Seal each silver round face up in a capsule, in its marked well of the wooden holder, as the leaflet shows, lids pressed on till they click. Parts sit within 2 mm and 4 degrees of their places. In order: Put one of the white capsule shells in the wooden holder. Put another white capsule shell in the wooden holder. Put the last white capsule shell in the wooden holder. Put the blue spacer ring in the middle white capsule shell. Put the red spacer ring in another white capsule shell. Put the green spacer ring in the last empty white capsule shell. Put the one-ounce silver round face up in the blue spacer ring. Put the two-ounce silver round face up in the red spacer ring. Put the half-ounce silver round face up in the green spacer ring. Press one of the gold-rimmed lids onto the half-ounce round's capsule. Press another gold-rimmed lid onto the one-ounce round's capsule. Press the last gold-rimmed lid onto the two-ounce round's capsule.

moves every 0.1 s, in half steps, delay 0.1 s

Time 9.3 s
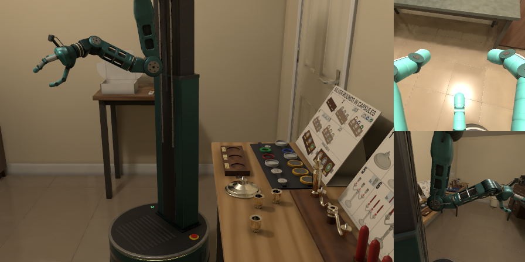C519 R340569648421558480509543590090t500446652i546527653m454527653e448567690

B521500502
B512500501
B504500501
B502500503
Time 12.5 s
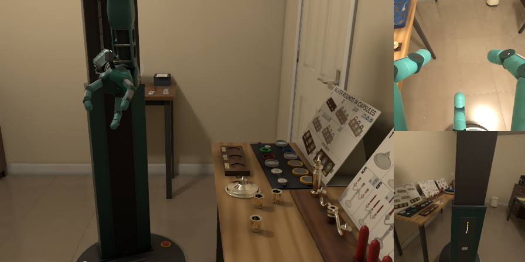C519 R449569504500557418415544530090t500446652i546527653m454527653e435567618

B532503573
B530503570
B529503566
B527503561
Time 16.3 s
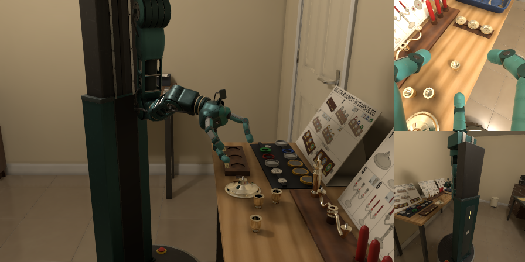C519 R523596505540557429411544485090t500446652i546527653m454527653e455593599

R500536500e502542498
R500526500e502540494
hold
hold
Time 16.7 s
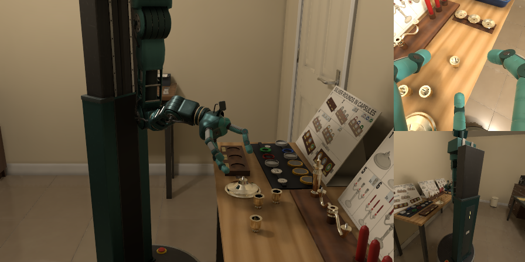C519 R524603506540557429411544485090t500446652i546527653m454527653e456601598

hold
hold
hold
R513504522504494506500
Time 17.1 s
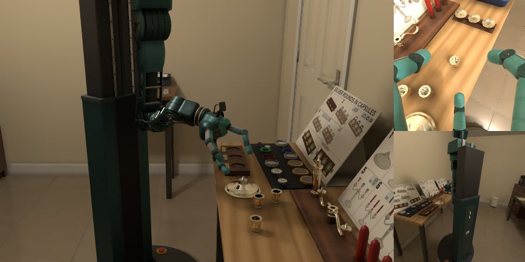C519 R524602505540557429411544485090t500446652i546527653m454527653e456600599

R527508547508486514500
R540510571513478520500
R546512585515476524500
R551514589517474524500
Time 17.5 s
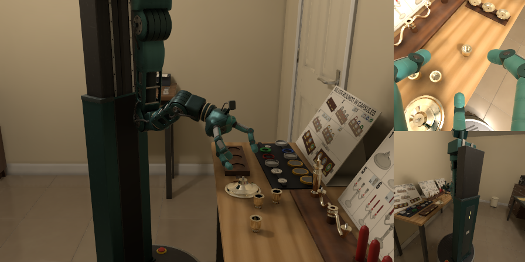C519 R531605519541568439409533476090t500446652i546527653m454527653e454601596

R553514589517474524500
R553518589517474524500
R553518589517472524500
R553520589519472525500
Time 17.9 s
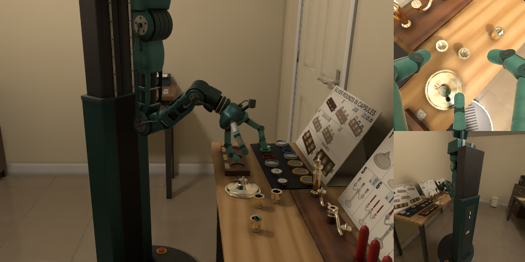C519 R542609539538581455410521461090t500446652i546527653m454527653e458602588

R553522589519472525500
R553524589517474524500
R551526589517474524500
R551528589519472523500
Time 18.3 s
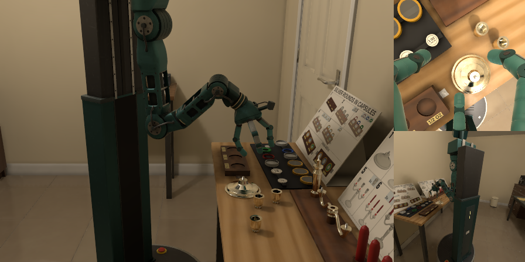C519 R553614558529592472416510446090t500446652i546527653m454527653e470601582

R553530587519472523500
R552534585517474526500
R550538585517474526500
R548544583519474523500
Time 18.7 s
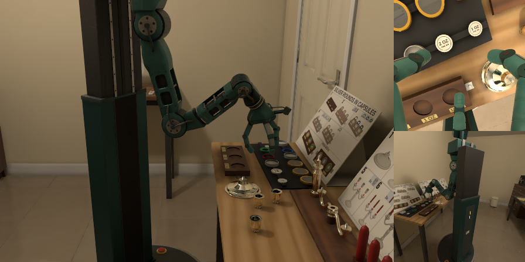C519 R563622577514598487427502432090t500446652i546527653m454527653e486599581

R546548577519474521500
R538546561515478518500
R525538541510484514500
R513522522508490508500
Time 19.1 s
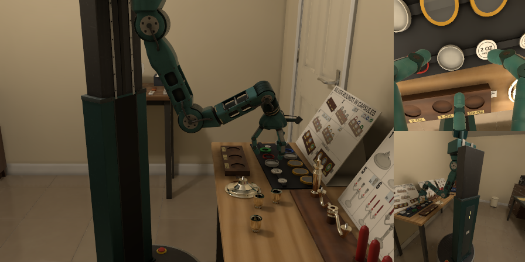C519 R570631591501600498439499421090t500446652i546527653m454527653e497595583

R504508506
hold
hold
hold
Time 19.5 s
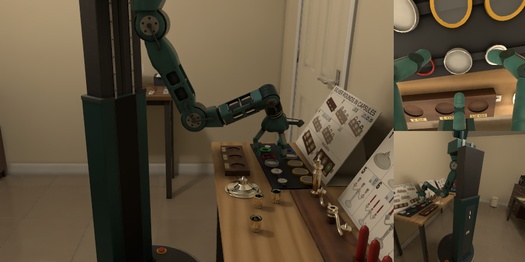C519 R571632592500600500440500420090t500446652i546527653m454527653e498594582

R500518502t500503501i498499500m502499500
R500534504t500509501i493496500m507496500
R498540504t500512500i490494500m510494500
R500534502t500512500i490494500m510494500
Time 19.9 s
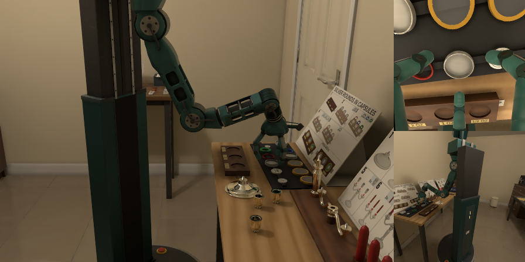C519 R571638593500600500440500420076t500454653i540523653m460523653e496595583

R500520500t500513500i489494500m511494500
R500506500t500513500i489494500m511494500
Rt500513499i489494499m511494499
Rt500506499i489494499m506496499
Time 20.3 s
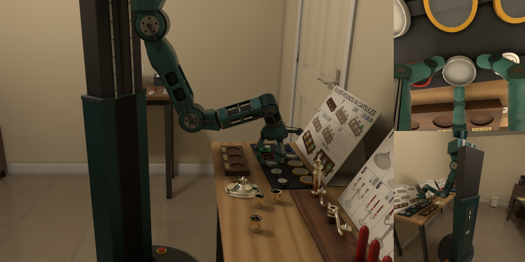C519 R571640592500600500440500420048t500471653i531518654m472516653e496595583

Rt500501500i497498499m501499500
Rt500504498i493496497m505497498
R498492500t500508497i489494495m510494496
R496482500t500510496i486492494m513493495
R488470498t500509497i487493495
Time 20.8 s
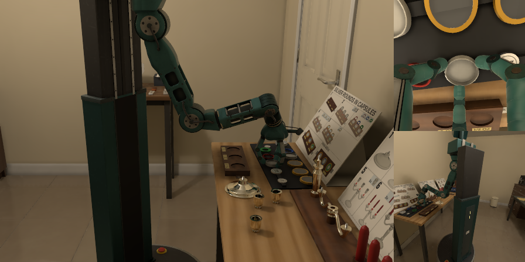C519 R571639593500600500440500420045t500472652i529517653m473516652e496595583

R474466495
R452468487i488493496
R431474482
R421484480
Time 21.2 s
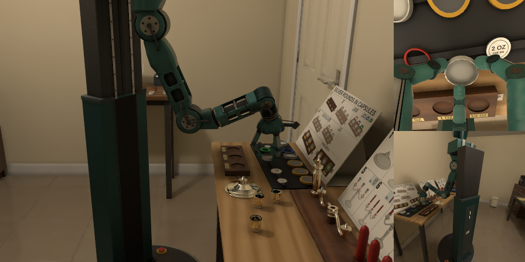C519 R563633591500600500440500420045t500472652i529517652m473516652e489598582

R417492482
R417500482
R421506482
R434508484
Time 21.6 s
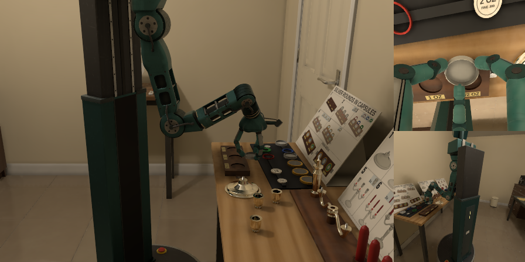C519 R546631587501600500440501420045t500472652i529517652m473516652e474601583

R452506487
R474504493
hold
hold
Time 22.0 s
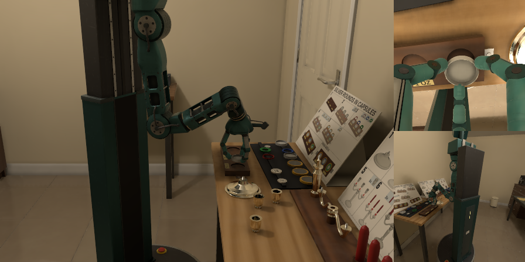C519 R537632585500600500440501420045t500472652i529517652m473516652e468602584

hold
hold
R502518502
R504534502
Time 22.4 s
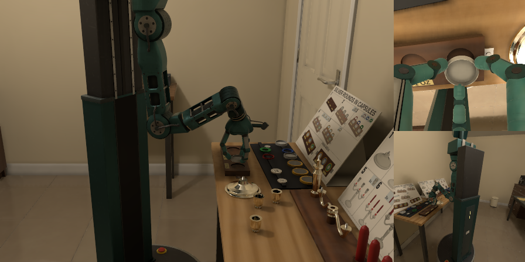C519 R537633585500600500440500420045t500472652i529517652m473516652e468602584

R502534502
R500524500
R500514500
hold
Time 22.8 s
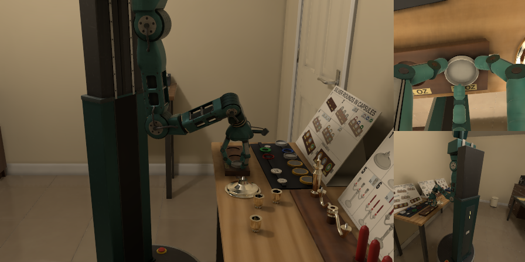C519 R538638585500600500440500420045t500472652i529517652m473516652e466602584

hold
R500504500500500500500t500507498i491495498m509494497
R500502500t500502499i497498499m503498499
R500500500t500499500i501500500m499500500
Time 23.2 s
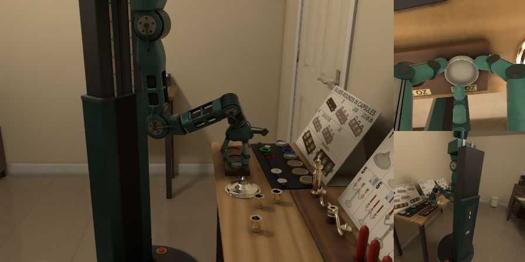C519 R538638585500600500440500420045t500472652i529517652m473516652e466602584

Rt500499500m499501500
R500496500t500498500i501501500m498501500
R500490500t500498500i502501500m498501500
R500480500t500493500i505503500m495503500
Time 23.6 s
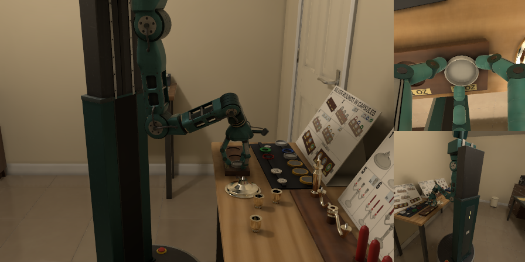C519 R538637585500600500440500420050t500469652i531518652m471517652e467602584

R502472502t500488500i509505500m491505500
R520472509t500486500i511506500m490506500
R541478519t500490500i507504500
R563486528500502500500i502501500
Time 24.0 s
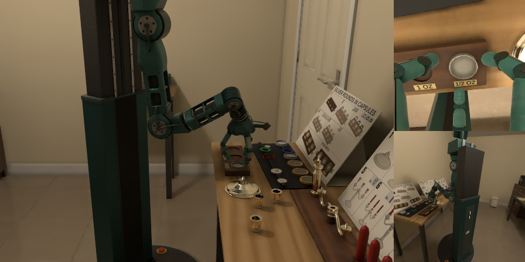C519 R542632587500600500440500420075t500455652i541524653m461522652e472601583

R577492536m498501500
R583498540
R585500542
R585502540
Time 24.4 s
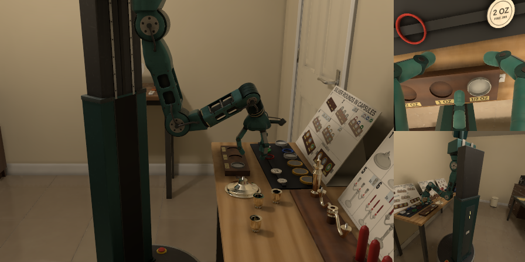C519 R559631595500600500439499420078t500453652i541524653m459523652e487598584

R585504540
R585508540500502498500
R585512540
R583514538
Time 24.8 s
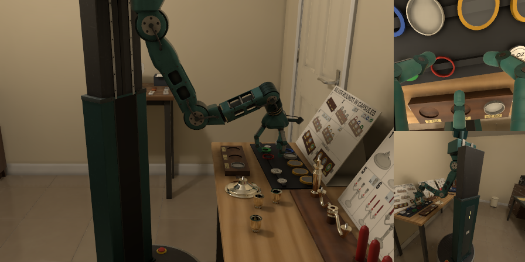C519 R577633604499600499439499421078t500453652i541524653m459523652e503592587

R581514538
R569512532
R551510523
R526506511
